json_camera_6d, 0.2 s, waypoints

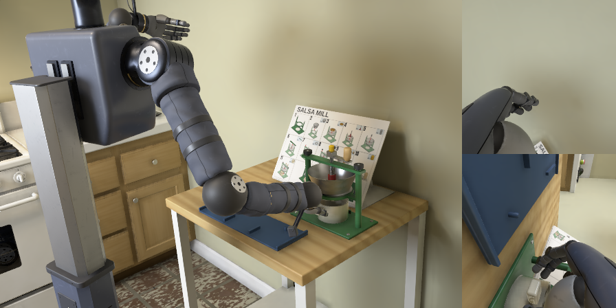R 260 172 1383, 67 37 64, -61 -21 76, 45, tips 15 17 125, 24 76 125, 6 77 125, -10 40 65, -21 38 58. L -158 -439 1555, 99 10 3, 1 17 -98, 96, tips 15 12 123, 21 -106 124, 4 -106 125, -13 -107 122, -28 -104 102. Base. Camera 693, -8 -94 -33
{"right": {"position": [0.260, 0.172, 1.383], "rotation": [-0.416, 0.905, -0.088, -0.612, -0.208, 0.763], "gripper": 0.045, "thumb": [0.015, 0.017, 0.125], "index": [0.024, 0.076, 0.125], "middle": [0.006, 0.077, 0.125], "ring": [-0.010, 0.040, 0.065], "little": [-0.021, 0.038, 0.058]}, "left": {"position": [-0.158, -0.439, 1.555], "rotation": [0.103, -0.980, -0.171, 0.013, 0.173, -0.985], "gripper": 0.096, "thumb": [0.015, 0.012, 0.123], "index": [0.021, -0.106, 0.124], "middle": [0.004, -0.106, 0.125], "ring": [-0.013, -0.107, 0.122], "little": [-0.028, -0.104, 0.102]}, "base": [0.000, 0.000, 0.000]}

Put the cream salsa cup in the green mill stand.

{"right": {"position": [0.240, 0.161, 1.364], "rotation": [-0.416, 0.905, -0.088, -0.612, -0.207, 0.763], "gripper": 0.045, "thumb": [0.015, 0.017, 0.125], "index": [0.024, 0.077, 0.125], "middle": [0.006, 0.077, 0.125], "ring": [-0.010, 0.040, 0.066], "little": [-0.021, 0.038, 0.059]}, "left": {"position": [-0.158, -0.439, 1.554], "rotation": [0.103, -0.980, -0.171, 0.012, 0.173, -0.985], "gripper": 0.096, "thumb": [0.015, 0.012, 0.123], "index": [0.021, -0.106, 0.124], "middle": [0.004, -0.106, 0.125], "ring": [-0.013, -0.107, 0.122], "little": [-0.028, -0.104, 0.102]}, "base": [0.000, 0.000, 0.000]}
